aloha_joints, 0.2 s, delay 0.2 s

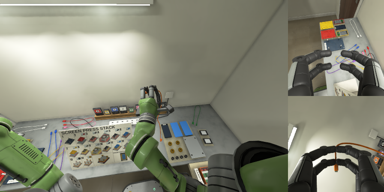R joints -55 -35 66 117 74 98 -23, 442 -103 512, 95 -33 0, -14 -40 -91, 0, tips 19 -5 131, 18 6 131, -18 7 131, -18 -8 131. L joints 45 -17 72 85 114 130 -118, 356 592 328, 16 62 -77, 97 -25 0, 20, tips 18 18 131, 18 -18 130, -18 -18 130, -18 18 130. Torso joints 801. Base. Camera 113 -11 802, 71 -11 -69, -15 -99 0
[0.791, -0.291, 1.254, 1.485, 1.984, 2.268, -2.058, 0.16, 0.018, 0.018, 0.131, 0.018, -0.018, 0.130, -0.018, -0.018, 0.130, -0.018, 0.018, 0.130, -0.960, -0.618, 1.158, 2.035, 1.287, 1.710, -0.408, 0.00, 0.019, -0.005, 0.131, 0.018, 0.006, 0.131, -0.018, 0.007, 0.131, -0.018, -0.008, 0.131, 0.801, 0.000, 0.000, 0.000]

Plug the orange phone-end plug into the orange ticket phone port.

[0.790, -0.291, 1.254, 1.485, 1.984, 2.268, -2.058, 0.16, 0.018, 0.018, 0.131, 0.018, -0.018, 0.131, -0.018, -0.018, 0.131, -0.018, 0.018, 0.131, -1.341, -0.706, 0.980, 2.048, 1.046, 1.695, -0.240, 0.00, 0.019, 0.018, 0.109, 0.018, -0.028, 0.095, -0.018, -0.027, 0.096, -0.018, 0.027, 0.096, 0.801, 0.000, 0.000, 0.000]
